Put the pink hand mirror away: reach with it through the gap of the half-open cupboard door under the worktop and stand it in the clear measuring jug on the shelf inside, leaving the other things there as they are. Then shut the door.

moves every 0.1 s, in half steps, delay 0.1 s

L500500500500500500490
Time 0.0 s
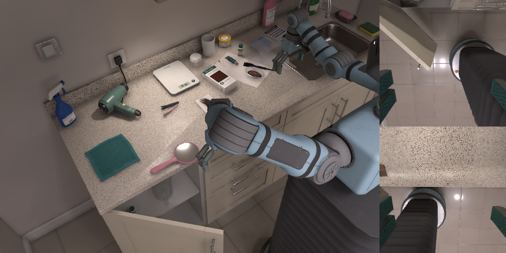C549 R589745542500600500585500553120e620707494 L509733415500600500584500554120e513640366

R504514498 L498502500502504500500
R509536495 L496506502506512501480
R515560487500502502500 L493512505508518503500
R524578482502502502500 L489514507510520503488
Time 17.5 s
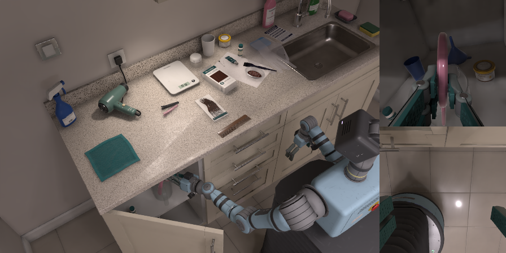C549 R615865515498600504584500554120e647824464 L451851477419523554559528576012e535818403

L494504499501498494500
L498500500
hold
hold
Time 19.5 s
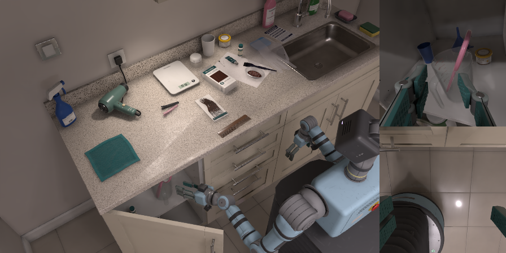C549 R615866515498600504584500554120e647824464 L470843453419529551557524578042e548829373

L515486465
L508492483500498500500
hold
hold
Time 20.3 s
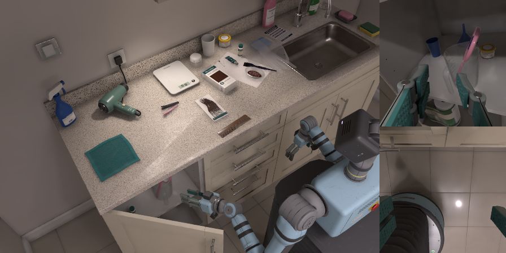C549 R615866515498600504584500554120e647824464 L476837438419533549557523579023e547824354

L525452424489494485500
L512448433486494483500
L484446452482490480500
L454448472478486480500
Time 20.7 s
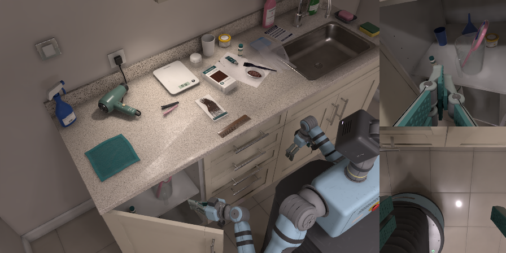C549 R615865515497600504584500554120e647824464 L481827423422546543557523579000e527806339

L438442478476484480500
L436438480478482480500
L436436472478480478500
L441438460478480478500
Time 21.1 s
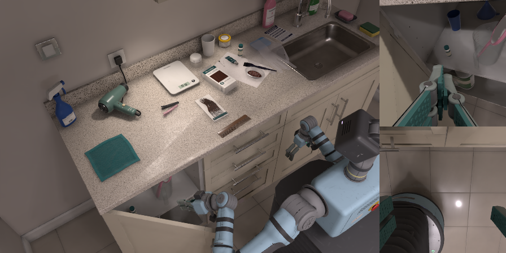C549 R615866515498600504584500554120e647824464 L468814419427564524552528581000e507785346

L447442449478482476500
L449448441478484474500
L454458433480486474500
L462476430483486472500
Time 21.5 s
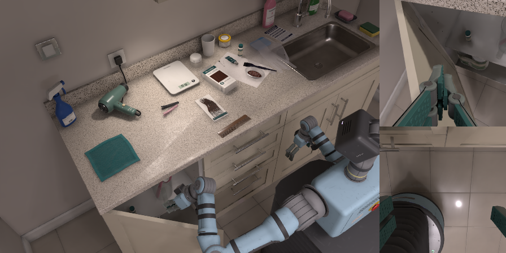C549 R615865515498600504584500554120e647824464 L456802407440580504548531582000e502774349

L471494429487488471500
L480514434489490469500
L494534441489490469500
L506552454493492467500
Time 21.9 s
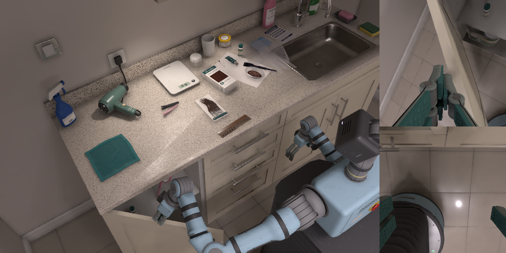C549 R615865515497600504584500554120e647824464 L450802393461592493548527583000e501770349

L517560469497496470500
L524558484500498474500
L526546500506500478500
L527534515510500483500
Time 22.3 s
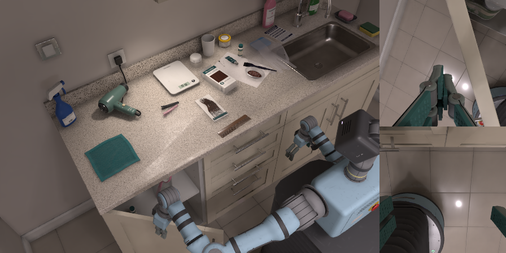C549 R615865515498600504584500554120e647824464 L454814387483598491551517584000e502772348

L521518528513502487500
L517506536517502494500
L514500542518502496500
L512498545518504498500
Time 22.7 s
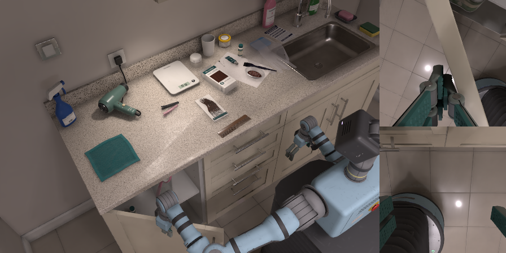C549 R615865515498600504584500554120e647824464 L458818393491600502553503585000e502773348

L507498551522504500500
L507500557526502502500
L504500561528502503500
L502498562530504505500
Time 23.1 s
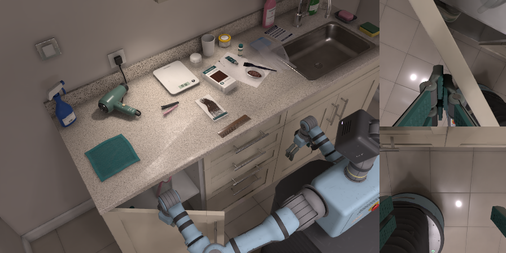C549 R615865515498600504584500554120e647824464 L460818403491598516555491583000e502774348

L500500566531504507500
L496500564529502509500
L492498564531500509500
L488498563533500511500
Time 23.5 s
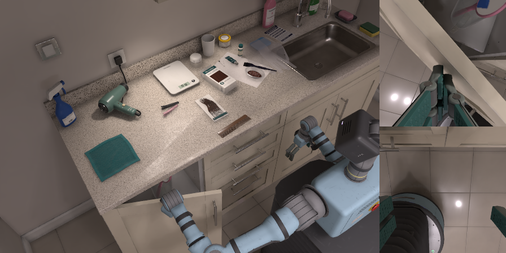C549 R615865515498600504584500554120e647824464 L460818419487591539557475578000e503777349

L486500565533500511500
L482500563533498513500
L481500556533496515500
L481502550533496515500
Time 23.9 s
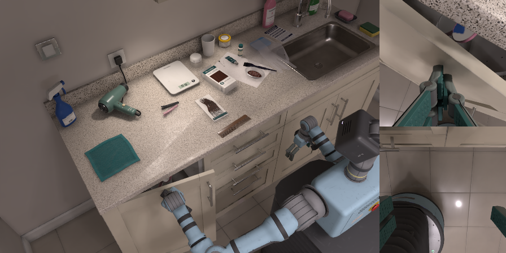C549 R615865515498600504584500554120e647824464 L457818432480578560559461571000e504783350

L482500544531496513500
L483500535525494512500
L485502527519494512500
L490502519515496509500
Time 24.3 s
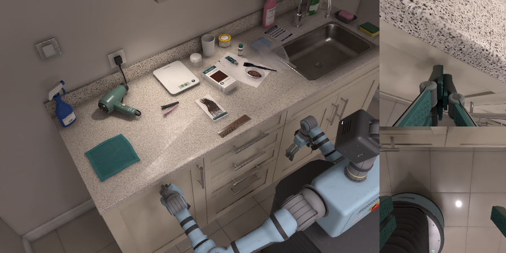C549 R615865515498600504584500554120e647824464 L453818441472562573561453564000e507789352

L495500510
hold
hold
hold
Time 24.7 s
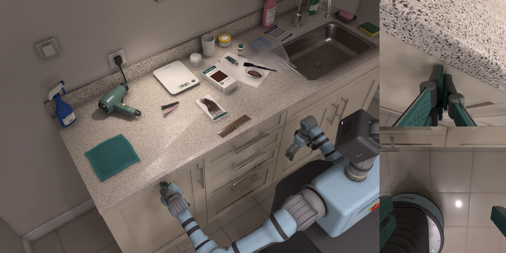C549 R615865515498600504584500554120e647824464 L452819443469558576561451562000e507791352

L510500483500500500529
L519500468500500500540
L522500464500500500540
L519500472500500500540
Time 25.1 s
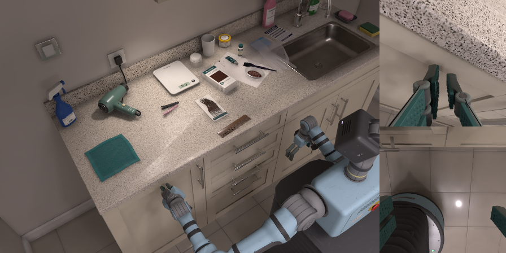C549 R615865515498600504584500554120e647824464 L455819438468557576561452562029e506780344

L513500485500502500540
L506500497500502498522
hold
hold
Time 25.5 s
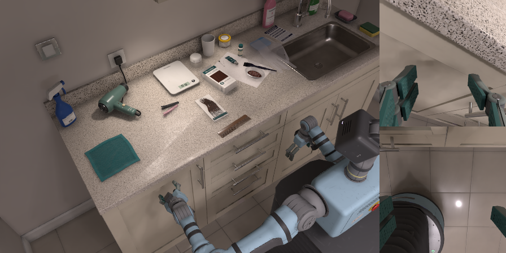C549 R615865515498600504584500554120e647824464 L457819436469557576561451562070e505773342

hold
hold
hold
hold
